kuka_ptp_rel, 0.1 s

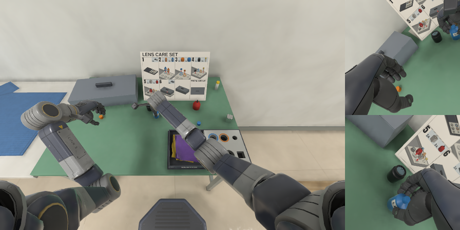R joints -23 49 -24 47 -1 -61 33, 616 103 883, 0 -1 -100, 98 21 0, 27, tips 15 25 124, 22 66 126, 4 67 125, -12 61 122, -28 63 110. L joints 17 24 18 108 -157 97 144, 484 340 1003, 14 -2 -99, -98 17 -14, 40, tips 15 -19 124, 21 -74 125, 4 -74 125, -12 -75 122, -28 -77 109. Torso joints 644. Base. Head 0 52. Camera 110 2 1499, 62 0 -79, 0 -100 0

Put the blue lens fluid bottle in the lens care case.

R: PTP_REL {A1 0.10, A2 0.27, A3 0.12, A4 0.91, A5 0.15, A6 -1.12, A7 -0.31}
R: GRIP(12.2)
L: GRIP(39.4)
